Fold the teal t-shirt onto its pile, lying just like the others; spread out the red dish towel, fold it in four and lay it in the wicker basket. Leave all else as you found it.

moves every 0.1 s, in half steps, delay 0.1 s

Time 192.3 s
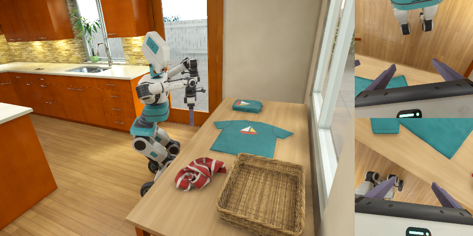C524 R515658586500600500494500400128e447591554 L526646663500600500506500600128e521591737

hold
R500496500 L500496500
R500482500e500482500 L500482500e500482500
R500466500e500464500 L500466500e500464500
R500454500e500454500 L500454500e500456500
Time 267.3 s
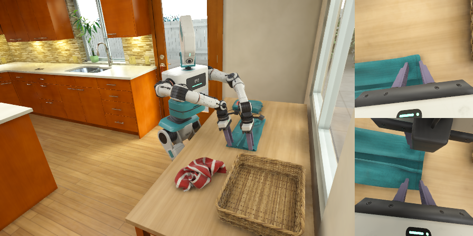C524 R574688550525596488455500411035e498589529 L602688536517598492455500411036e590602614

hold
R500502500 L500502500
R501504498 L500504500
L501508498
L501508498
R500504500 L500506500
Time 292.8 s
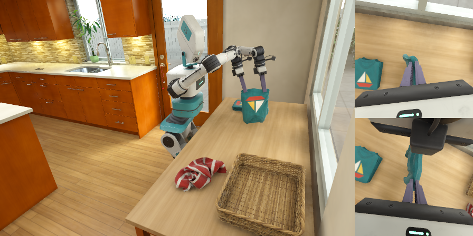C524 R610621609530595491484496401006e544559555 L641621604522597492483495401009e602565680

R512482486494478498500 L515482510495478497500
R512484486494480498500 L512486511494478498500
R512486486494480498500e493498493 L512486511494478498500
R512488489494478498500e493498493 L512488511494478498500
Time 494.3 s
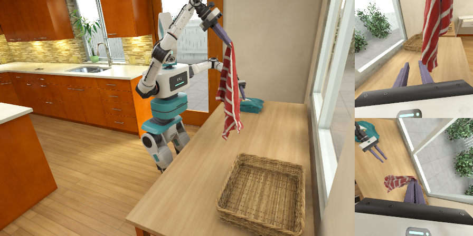C524 R568533552562577489540456420002e478538547 L600631598503538407400500497033e573594730

R497496501523522494500
R496496502523522494500
R496496502522522496500
R497496501522522496500
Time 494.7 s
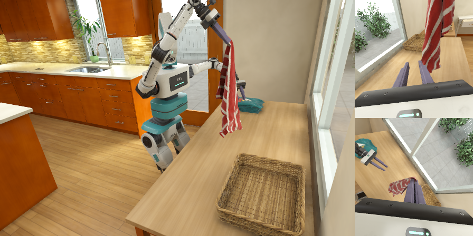C524 R567532552564577492524470408002e477538546 L601631598503538407400500497033e573594730

R497496501521522495500
R498498499522522493500
R500498500523522494500
R499500502519518496500e491498496
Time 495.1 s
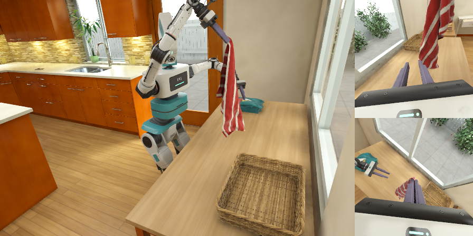C524 R567531552565575493507485401002e476539544 L601631598503538407400500497033e573594730

R499500502517516497500
R499498502514514497500
R500500500509510497500
hold
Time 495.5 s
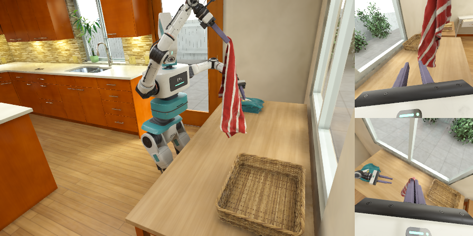C524 R566531552566575495494498400002e475538543 L600631598503538407400500497033e573594730

hold
hold
hold
hold
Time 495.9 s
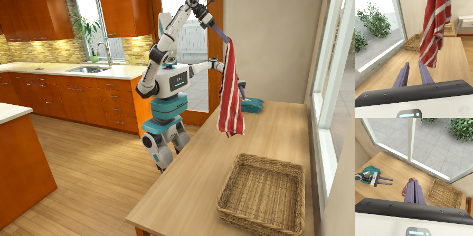C524 R566531552567574495492500400002e475539543 L601631598503538407400500497033e573594730

hold
hold
hold
hold
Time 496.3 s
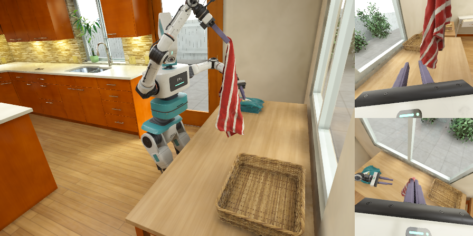C524 R566531552567574495492500400002e475539543 L601631598503538407400500497033e573594730

hold
hold
hold
hold
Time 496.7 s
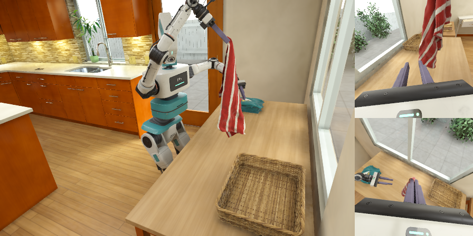C524 R566531552567574495492500400002e475539543 L601631598503538407400500497033e573594730

hold
hold
hold
hold
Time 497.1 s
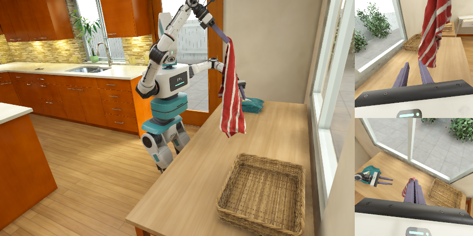C524 R566531552567574495492500400002e475539543 L601631598503538407400500497033e573594730

hold
hold
hold
hold
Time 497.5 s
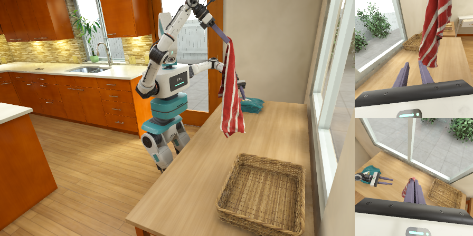C524 R566531552567574495492500400002e475539543 L601631598503538407400500497033e573594730

hold
hold
hold
R502498497501504498500 L498498499
R503498495499508497500 L497496498500498500500
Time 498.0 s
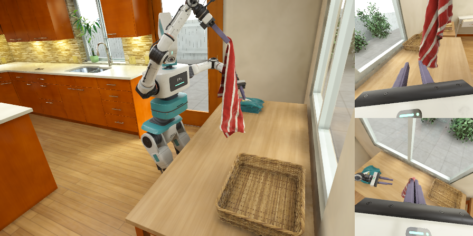C524 R567531552567574495492500400002e475539543 L601631598503538407400500497033e573594730

R504500491498512496500 L496492495502496501500
R505500489499516494500 L496490492503496499500
R507500486498520492500 L495488487503494499500
R507500483496522492500 L493488486503492499500
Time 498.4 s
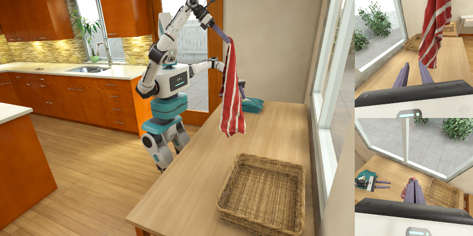C524 R568531550569572487482500402002e474539542 L600629597505539408400500495033e573593730

R507500483497522493500 L491486484503492499500
R507500483498522492500 L491484484502494501500e508488488
R508500481497524491500 L490486483503494502500e509490487
R507500483496524492500 L491486482503492502500e510488485
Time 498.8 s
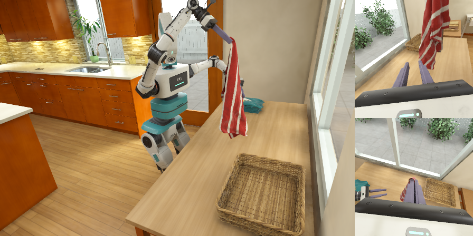C524 R569531546569567474465499406002e473538542 L598626593510541409401500489033e575589728

R507500483496522492500 L492484480502492501500e511488483
R507500483497522491500 L491486482503492499500
R506502480498524492500 L487486479503492499500
R505502482497524493500 L489484478502492501500
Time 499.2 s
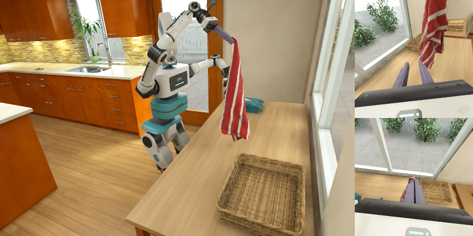C524 R571532542568562460449500414002e473537543 L596623589515543411401500483033e577587724

R505500482495524494500 L489486478502492501500
R505502482495522494500 L486486478502490501500
R503502481495524494500 L484486477500488500500
R503502481492524494500 L482486476500488500500
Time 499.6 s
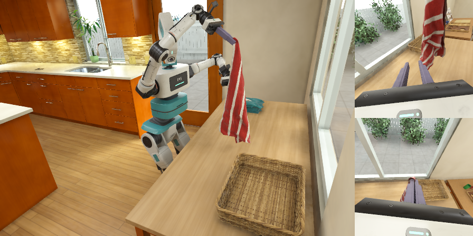C524 R572532538562557447435500424002e475536546 L593619584521544413403500477033e580584719

R505502482492524494500e512494525 L481486475500490500500
R503502481493522496500e512494525 L479486474500490500500
R502502479493522496500 L476486474500488500500
R503506478493524496500 L473484472499488502500
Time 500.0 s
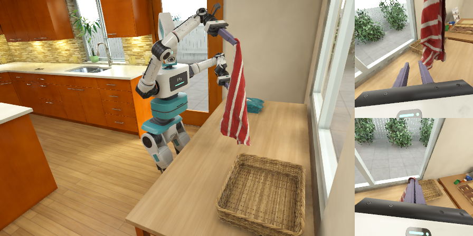C524 R573532534554552433423499437002e478535551 L589616578528544415405500469033e584582711

R505506479493524496500 L473484472499488502500e513474446
R503506481493524496500 L471486471500490500500
R502504479492522494500 L470484470501490498500
R502504479492522494500 L469486471500488500500
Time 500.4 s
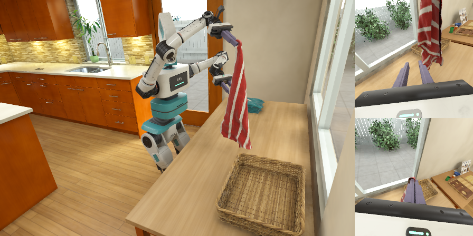C524 R574534530542547422412499452002e483536556 L582613572535544417408500461033e587577699

R501506481493522496500 L470486473500490500500
R503504485495518497500 L475490476500492500500
R502504489497512498500 L482490480500494500500e494478455
R500502490497510498500 L487494487500496500500
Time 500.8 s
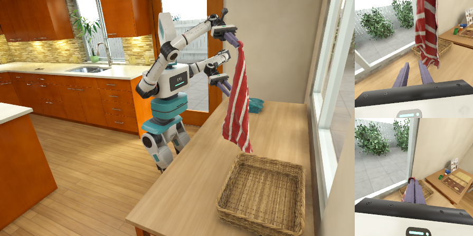C524 R574535526532542415406500465002e488538560 L577610566541544420411500454033e588572685

L493496493
hold
hold
hold
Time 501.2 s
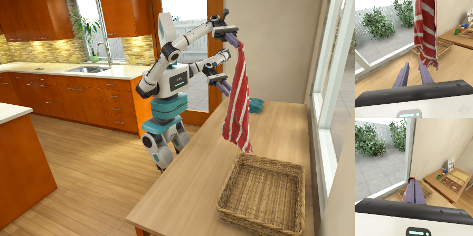C524 R574535525529541413405500468002e490539562 L575609565542544421412500453033e587570681

hold
hold
hold
R500500500
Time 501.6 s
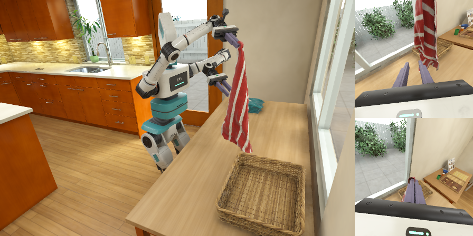C524 R574535525529541414405500468002e490539562 L575609565542544421412500453033e587570681

hold
hold
hold
hold
hold
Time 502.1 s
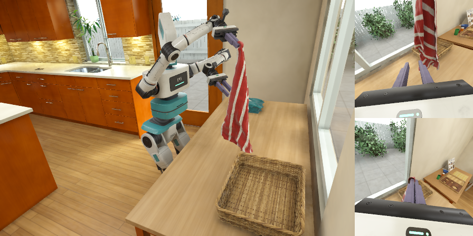C524 R574535525529541414405500468002e490539562 L575609565542544421412500453033e587570681

hold
hold
hold
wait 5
L497500493498496499500
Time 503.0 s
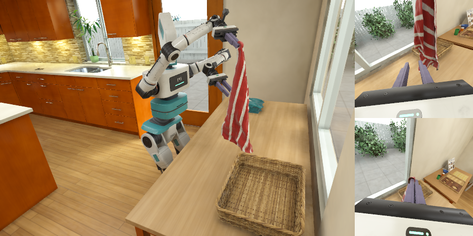C524 R574535525529541414405500468002e490539562 L575609565542544421412500453033e587570681

L495500487497494498500
L491500477495492497500
L490498469495488497500
L487498462493486496500
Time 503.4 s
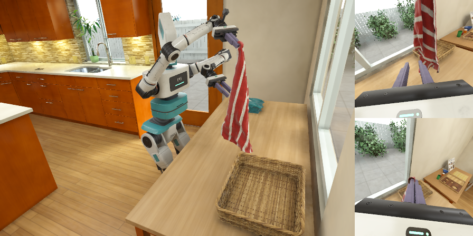C524 R574535525529541414405500468002e490539562 L574609561547541422414500448033e587570675

L486498457492484494500e480490416
L486498457492482494500
L485496458493482493500
L485498461492486494500
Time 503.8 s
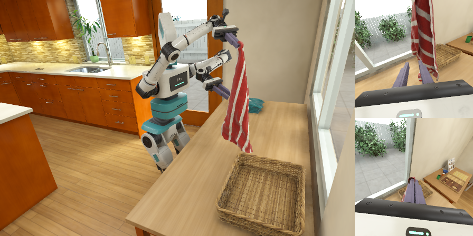C524 R574535525529541414405500468002e490539562 L571609552558535426422500438033e583568657

L488498468493488496500
L492498476495490497500
L494498484497494498500
L497500491
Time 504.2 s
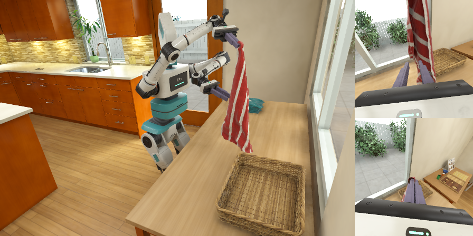C524 R574535525529541414405500468002e490539562 L569608545565530430427500432033e578569643

hold
L500500500500500500500
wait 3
L504502498
L507502493
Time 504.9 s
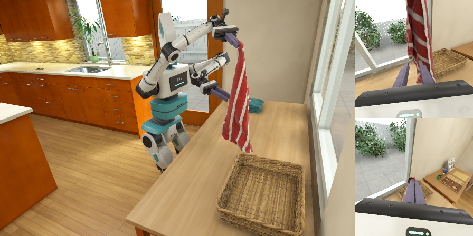C524 R574535525529541414405500468002e490539562 L569608545566529431428500431033e577569642

L513504487
L516506484
L520506482
L522506479500500500497e499502497
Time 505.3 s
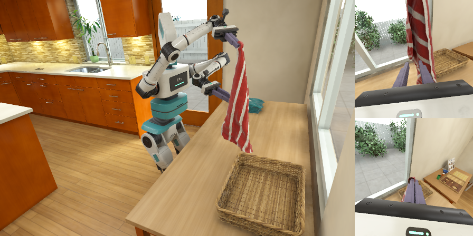C524 R574535525529541414405500468002e490539562 L571609542566529431428500431033e577571642

L523508477500500500497
L522508479
L521508480
L518504484
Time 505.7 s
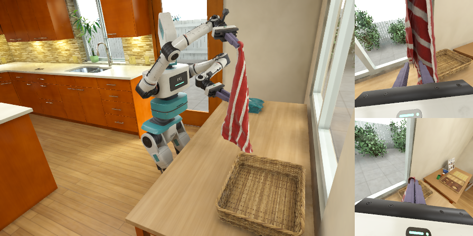C524 R574535525529541414405500468002e490539562 L576611537566529431428500431033e577572641

L512504486
L508502491
hold
L503500499
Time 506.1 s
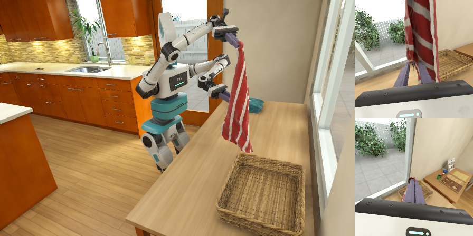C524 R574535525529541414405500468002e490539562 L579612534566529431428500431030e577573640

L500500500500500500484
hold
hold
hold
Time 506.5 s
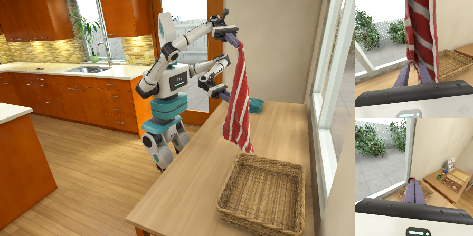C524 R574535525529541414405500468002e490539562 L579612534566529431428500431030e577573640

hold
hold
L500500500500500500486
hold
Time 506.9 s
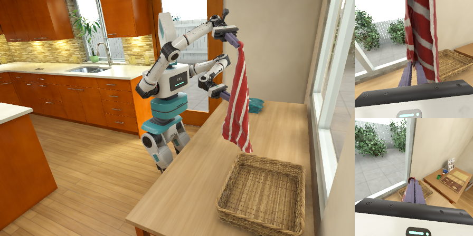C524 R574535525529541414405500468002e490539562 L579612534566529431428500431014e577573640

hold
hold
hold
hold
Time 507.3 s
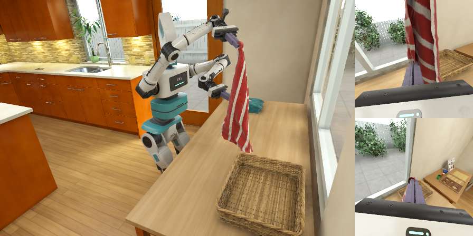C524 R574535525529541414405500468002e490539562 L579612534566529431428500431002e577573640

hold
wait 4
L502500501
R497500501501496503500 L503500509502502497500
R494502501499492504500 L505498518506504495500
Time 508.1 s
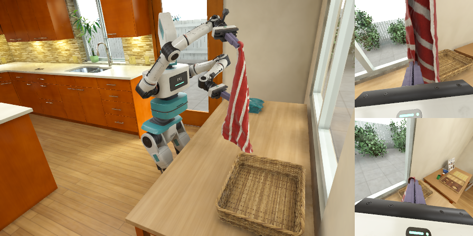C524 R574535525530541414405500468002e490539562 L580612535566529431427500431002e578573640

R490502500498488506500 L507494529509506494500
R488504499499484509500 L510492538511508491500e512474542
R486504500499480512500 L512490547515510488500
R483506503498476513500 L511486551519512486500
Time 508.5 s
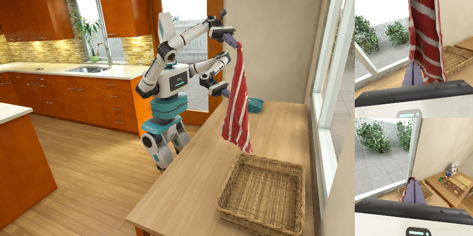C524 R572536525536542417410494458002e485537556 L581610542564530429424510436002e580570647

R482506505498476513500e454492461 L513486552519512486500
R482506505497476515500e455494467 L513486552519512486500
R482506505497476515500 L510484553519512486500
R482506505498476513500 L510482550519512486500
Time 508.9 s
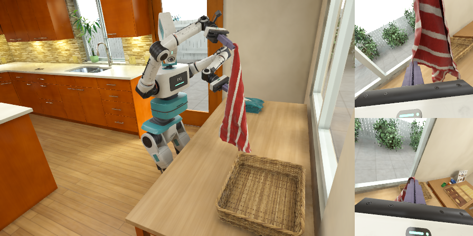C524 R568537526547544423420484442002e475536548 L584607553561534428421527445002e582564660

R481506507498476513500 L510482550518512488500
R482506509495476514500 L508482549518512488500e496476567
R482506509494476515500 L506480548518510488500e489474563
R480506511494476515500 L506478545518508491500e488478557
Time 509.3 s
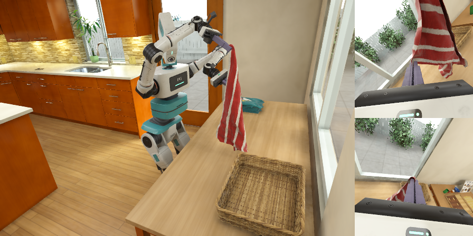C524 R564538527555547431434475429002e468537540 L586603564557538427419541457002e582559675

R480506511493478514500 L504478544518508491500e486480556
R482506512493478514500 L503476546518508491500
R481506514492478516500 L503476546518508491500
R478508514492478516500 L502472543517508492500
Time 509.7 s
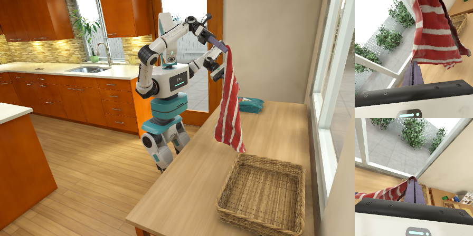C524 R560540530561550439451464421002e462538536 L586598574556544429420552469002e579555688

R478508514493478514500 L500472543517506492500
R479508517493478514500 L500472543518508491500
R477508516492478516500 L500470543518508491500
R479508517492478516500 L498468542518508491500
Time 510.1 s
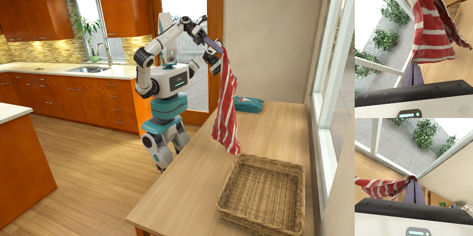C524 R555542533565553446469454417002e457540532 L586592584554549432422560481002e576554699

R478508519493478514500e477504491 L496468541518508491500e478490536
R476510518493478514500 L498468542518508491500
R475508519492478516500 L497468544518508491500
R477510520492476516500 L495468543518508491500
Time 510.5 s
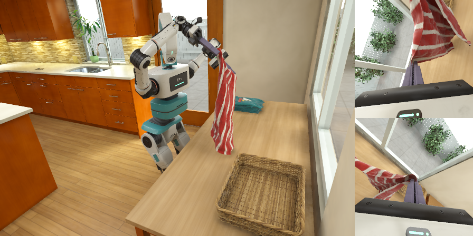C524 R550543537568558454489446416002e452541530 L585585593554555436426567495002e572553707

R475510522493476514500 L496468541516508494500e494508523
R474510521493476510500 L494464542515510496500e501516520
R473512525493476510500 L492464543516510498500e499514519
R474514528493474510500 L492464543516510498500e500512514
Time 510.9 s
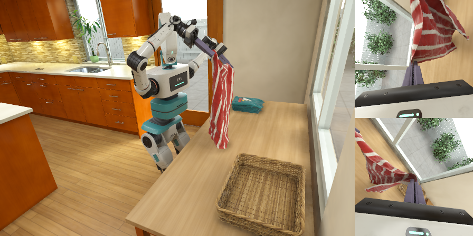C524 R544545542570561463509441420002e448543527 L584577603552560439429570508002e570555713

R474514528493474510500 L492462543516510498500e503510509
R473514530492476512500 L491460542516510498500
R472514534492476512500 L489458541514510500500
R473514537493474510500 L488458543513510499500e501500498
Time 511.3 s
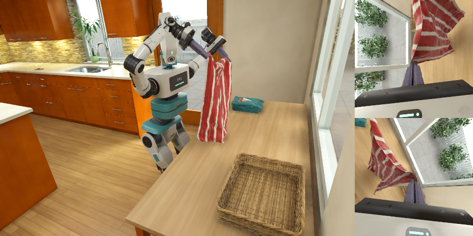C524 R538549548571565472529438427002e445546524 L582569612547567442430568522002e570557715

R473514537493474510500 L488458543516510498500e502498494
R471514536493476510500 L488458543516510498500
R472514534493478510500 L489458538513510499500
R476512532494480508500e491502499 L488464533511508498500
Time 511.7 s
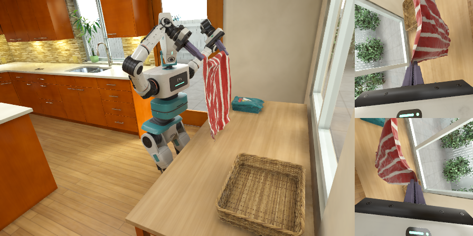C524 R532552556571569482546437438002e443548523 L579559621543572446433566534002e569556715

R484510523496484507500e491500499 L491474523508506498500
R487508515497490505500 L494480515506504499500
L499490509504502501500
R499500502500498500500 L499498504
